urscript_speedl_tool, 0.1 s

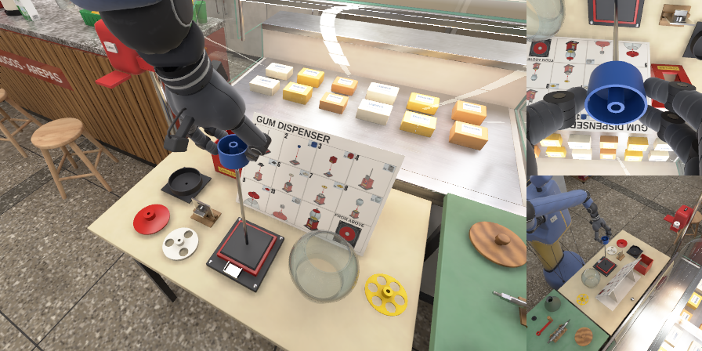R -60 311 358, 17 92 34, -88 -1 47, 50, tips 0 -36 176, 15 37 178, -15 35 178. Base. Camera 709, -2 74 68, 100 2 0

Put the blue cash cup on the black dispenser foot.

speedl(in_tool([0.010, 0.001, 0.016, 0.00, 0.00, 0.00]), a=5)
rq_move(197)
set_thumb([0.000, 0.000, 0.000])
set_index([0.000, 0.000, 0.000])
set_middle([0.000, 0.000, 0.000])
set_base([0.000, 0.000, 0.00])
